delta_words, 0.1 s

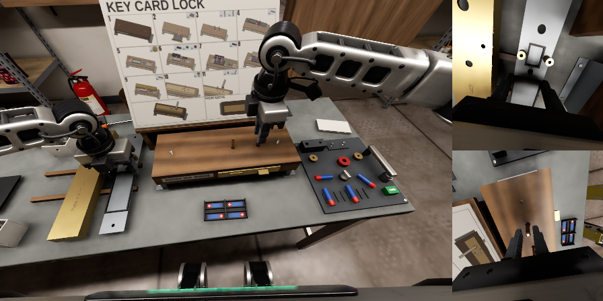R 87 338 308, 0 100 -1, 13 -1 -99, 22. L -294 447 257, 0 100 -1, 99 0 12, 57. Base. Head -1 53. Camera 468, 0 80 60, 100 0 0

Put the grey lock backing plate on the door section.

R right 16 up 20 ccw 6 L right 2 up 32 near 8 tipaway 0 close 10 B500500500
